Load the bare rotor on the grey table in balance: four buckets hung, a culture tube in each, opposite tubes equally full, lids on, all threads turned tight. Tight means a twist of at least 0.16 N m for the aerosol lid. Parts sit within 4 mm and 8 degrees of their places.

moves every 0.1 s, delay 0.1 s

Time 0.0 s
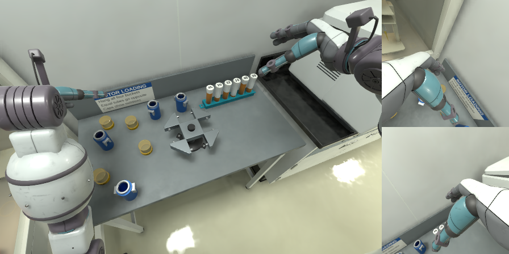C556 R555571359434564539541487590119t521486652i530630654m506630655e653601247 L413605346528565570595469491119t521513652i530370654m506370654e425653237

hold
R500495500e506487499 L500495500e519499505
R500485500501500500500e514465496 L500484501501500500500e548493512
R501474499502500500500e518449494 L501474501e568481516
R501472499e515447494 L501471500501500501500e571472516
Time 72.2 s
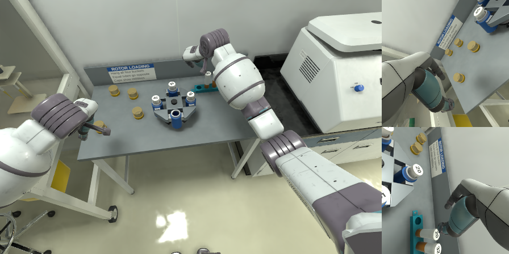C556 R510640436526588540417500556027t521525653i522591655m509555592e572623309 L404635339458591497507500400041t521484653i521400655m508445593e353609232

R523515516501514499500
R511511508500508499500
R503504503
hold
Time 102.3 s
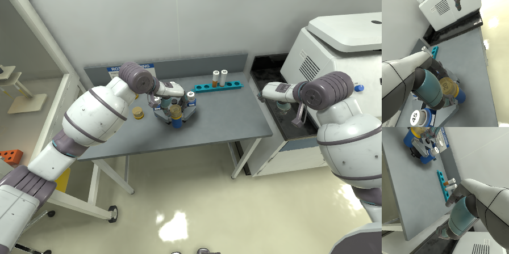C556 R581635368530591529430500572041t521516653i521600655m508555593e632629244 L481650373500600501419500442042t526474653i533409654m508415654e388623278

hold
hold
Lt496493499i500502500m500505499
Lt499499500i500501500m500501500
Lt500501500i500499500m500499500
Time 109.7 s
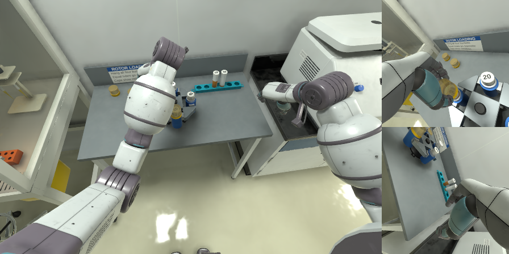C556 R581635368530591529430500572041t521516653i521600655m508555593e632629244 L458640390499600497587499450042t522474653i533411654m509410655e445638285

L499522500
L499518500500503500500
L500511500500515500500i500506499m499510497
L501504500500528500500
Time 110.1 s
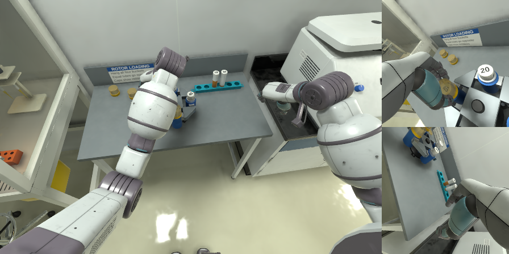C556 R581635368530591529430500572041t521516653i521600655m508555593e632629244 L458648390498600495586499449042t522474653i533411654m509410655e446641282

L500503499500541500500e454507481
L499503499500550500500
L499503499500554500500
L499504499500555499500
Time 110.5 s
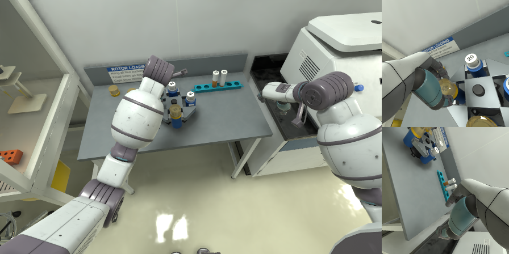C556 R581635368530591529430500572041t521516653i521600655m508555593e631629244 L458649390495600497547500412042t522474653i534412654m508411654e429643275

L499504499499555499500
L499504499499555499500
L499504499499555498500
L498504499499555498500
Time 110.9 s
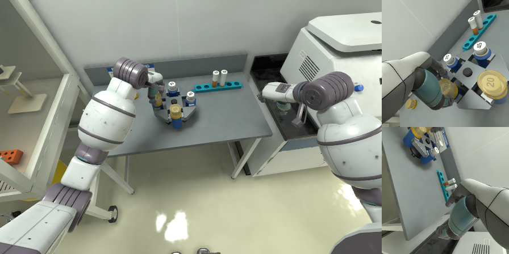C556 R581635368530591530430500572041t521516653i521600655m508555593e632629244 L459649390493600501469499405042t522474653i534412654m508411654e406637273

L498504500499555498500
L498505500499553499500t500489498i500504500m500507498e486473527
L498504500499547499500t500496500i500501500m500502500e498477528
L499504501498538499500t499500500i499500500m500499500
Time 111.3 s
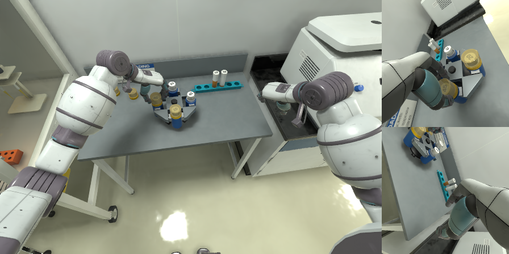C556 R581635368530591529430500572041t521516653i521600655m508555593e632629244 L459649390496600505411499455042t523474653i534412654m508411654e394625281

L499504501498522499500t500501500i500499500
L499503500499505500500m500499500
L499501500499487500500t499500500i500499500m500499500
L500500500498472499500t500502500i500497500m500497500
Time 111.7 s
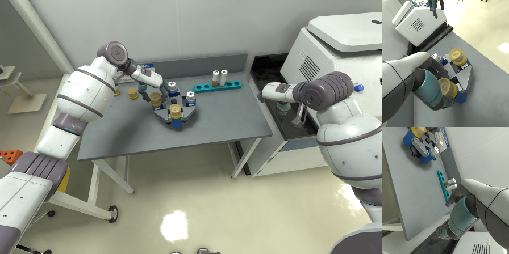C556 R581635368530591529430500572041t521516653i521600655m508555593e631629244 L458650390499600505401500488046t523476653i534410654m508410654e395620287

L500500500498460499500t500507500i500492500m500492500
L500499500499452499500t500508500i500491500m500491500
L501499500499449498500t499506500e512527471
L501500500500448497500
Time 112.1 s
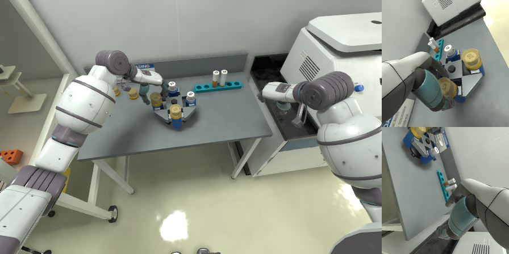C556 R581635368530591530430500572041t521516653i521600655m508555593e632629244 L458650390498600501421499439059t522482653i534403654m508402654e394627279

L501500500501447499500m501499500
L501499500501446500500
L502499500501446500500
L502499500501446501500t500498499i500501500m500501500
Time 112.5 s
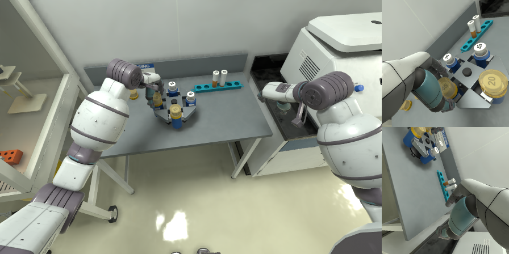C556 R581635368530591529430500572041t521516653i521600655m508555593e632629244 L458650390501600499487499401064t521485653i534401654m509400654e407638271

L502499500500446502500t500495499i500504500m500504500
L502499500500446502500t500495500i500505500m500505500
L502499500500451502500t500495500i500505500m500505500
L502499500500460502500i500505500m500505500e543494519
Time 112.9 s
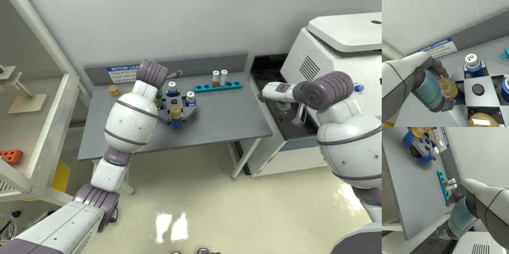C556 R581635368530591529430500572041t521516653i521600655m508555593e632629244 L458650390502600500561499421057t522481653i534404654m509403654e432644274

L501499500499475502500t500497500i500504500m500504500
Lt500497500i500504500m500504500
Lt500497500i500504500m500504500
L500500499500500501500t500496500i500499500m500504500
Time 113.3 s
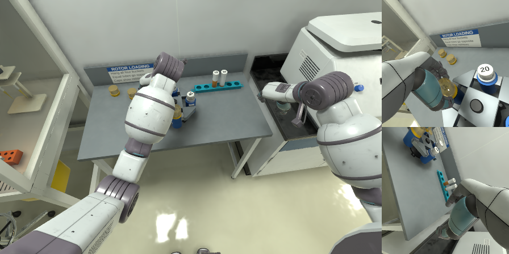C556 R581635368530591529430500572041t521516653i521600655m508555593e631629244 L458650390501600500587499450048t522477653i534409654m509409654e444642279

Lt500501500m500505500
Lt500497500i499502500m500501500
L501501500500510500500t500492499i499506500m500503499
L500501500500525500500t500486498i499508499m499505498
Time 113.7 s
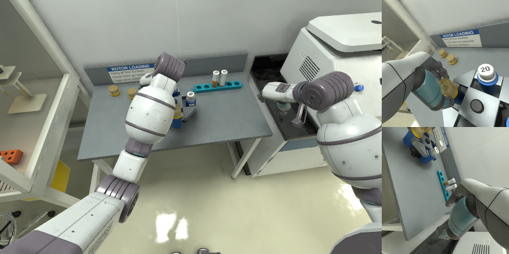C556 R581635368530591529430500572041t521516653i521600655m508555593e632629244 L458650390500600500587500450046t522476653i534409654m509411655e444642279

L499501499500539500500
L498502500500548500500t500486498i500508499m500507499e445502482
L498502500499553499500
L498502500499554499500
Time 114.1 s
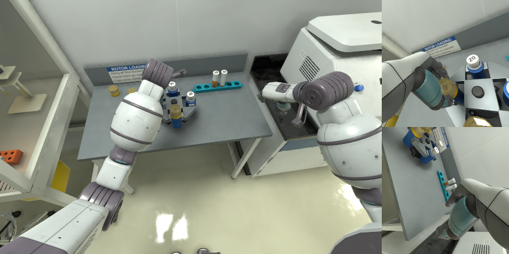C556 R581635368530591530430500572041t521516653i521600655m508555593e631629244 L458650390499600500551500414043t522474653i534411655m509412654e428643273

L499502500500555499500m500507498
L499503500500555498500
L498503500499554498500
L498503500499553498500
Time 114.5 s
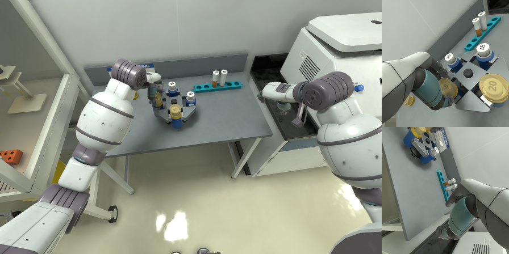C556 R581635368530591529430500572041t521516653i521600655m508555593e632629244 L458650390498600500474499403042t522474653i534411655m509412655e405637272

L499503500499552499500
L499503500499551499500e489474528
L498503500499548499500t500493499i499504499m500504499
L499503500499542499500t500499500i500500501m500500501
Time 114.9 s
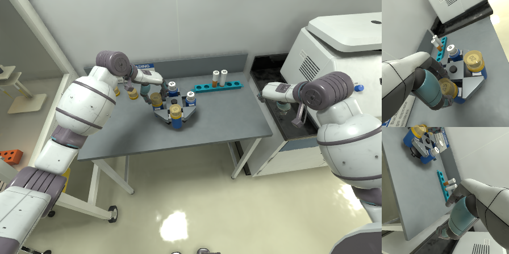C556 R581635368530591529430500572041t521516653i521600655m508555593e632629244 L458650390499600501415499448042t522474653i534411655m509412655e394625281

L499503501499530500500t500501500i500499500m500499500
L499503500499514500500
L499501500499496500500t500501500i500499500m500499500
L500499500499479500500t500501500i500499500m500499500
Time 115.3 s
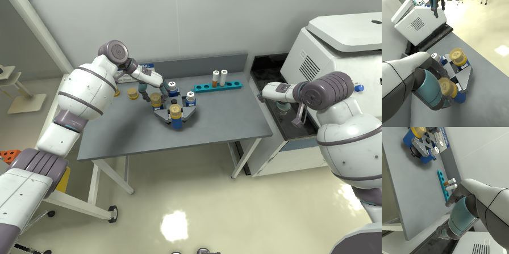C556 R581635368530591529430500572041t521516653i521600655m508555593e631629244 L458650390500600501401500489045t522476653i534409655m509410655e395618289

L500500499500465500500t500505500i500495500m500495500
L500500499501455499500t500508500i500492500m500491500
L500500499501450499500t500508500i499492500m500491500e504527466
L501499500501449499500t500504500
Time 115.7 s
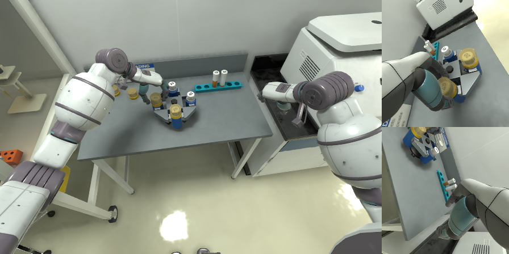C556 R581635368530591529430500572041t521516653i521600655m508555593e632629244 L458651390500600499416499446055t521480653i534404655m509405655e393624280

L502499500501448500500i500499499m500498499
L502499500501447500500
L502499500501446501500
L501499500501445501500
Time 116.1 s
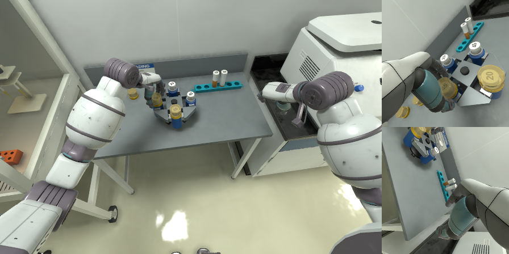C556 R581635368530591529430500572041t521516653i521600655m508555593e632629244 L458650390501600499476499403064t521484653i534400654m509399654e402636271

L502499500501445501500t500496500i500503500m500502500
L502499500500445501500t500494500i500505500m500505500
L502499500500448502500
L502499501500455502500t500496500i500505500m500505500
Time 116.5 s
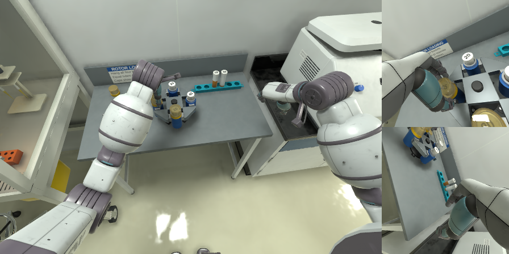C556 R581635368530591529430500572041t521516653i521600655m508555593e632629244 L458650390503600500553498415059t521481653i534403654m509402654e426643273

L501500500500467502500t500496500i500504500m500504500
L501500500499483502500i500504500m500504500
L500499500t500496500i500504500m500504500
Lt500496500i500504500m500504500
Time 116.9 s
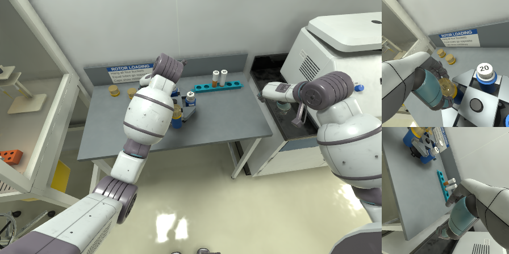C556 R581635368530591529430500572041t521516653i521600655m508555593e631629244 L458651390501600500586499450048t522476653i534408654m509407654e442642279

L500500500500500501500t500501500i500504500m500501500
Lt500498500i499500500
Lt500492499i499502500m500502500
L500501499500503500500t501486498i499504500m500505499
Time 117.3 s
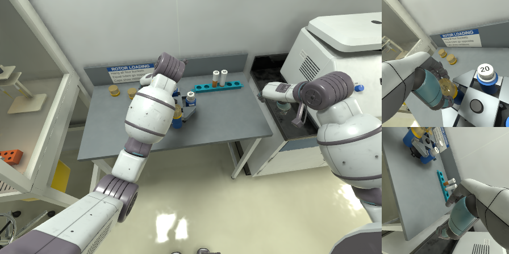C556 R581635368530591529430500572041t521516653i521600655m508555593e632629244 L458650390500600500587500450046t522476654i534411654m509409654e443642279

L500501499500515500500t501486497i499506499m500507498e481503493
L499501500500528500500t501486497i499508498m500509498
L498501500500541500500
L499501500500550500500t500486497e444499482
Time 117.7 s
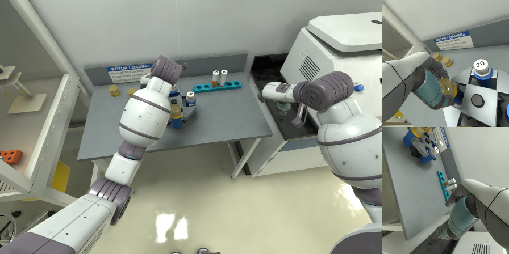C556 R581635368530591529430500572041t521516653i521600655m508555593e631629244 L458650390499600500575500433042t522473653i533411655m509410654e435643277

L499502500500554499500t500485497i500507499m500507498
L499502500499555499500
L498502500499555499500
L499502500500555498500
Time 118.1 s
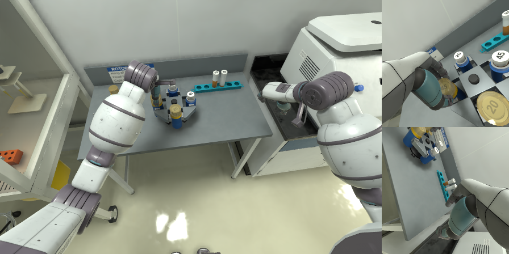C556 R581635368530591530430500572041t521516653i521600655m508555593e632629244 L459650390498600499508500400042t522474653i534412654m509410654e412640272

L498502500499553498500
L498502501499552499500
L498503501499552499500
L498503501499552499500t500487498i499506499m499506499e493474530
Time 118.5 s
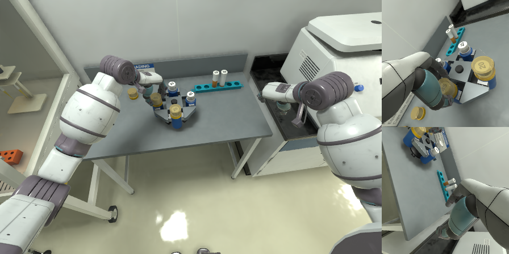C556 R581635368530591529430500572041t521516653i521600655m508555593e632629244 L459650390498600500436499424042t522474653i534412654m509410654e394629276

L498502501498547499500t500495500i500502500m500503500
L499502501498539499500t500501500i500499500m501500500
L499502501499524500500m500499500
hold
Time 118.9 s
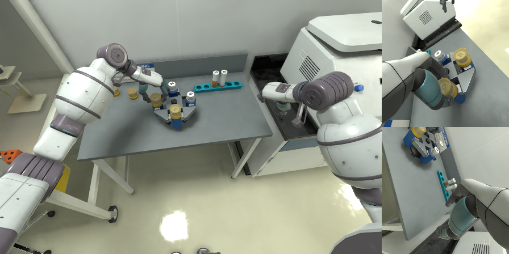C556 R581635368530591529430500572041t521516653i521600655m508555593e631629244 L458650390500600501402500480044t522475653i534411655m509410655e393619288

L499502500499491500500t499501500i500499500m500499500
L500500500499475500500t499502500i500498500m500498500
L500500499500461500500t500506500i500493500m500494500
L501499500501453500500t500508500i499489500m500491500
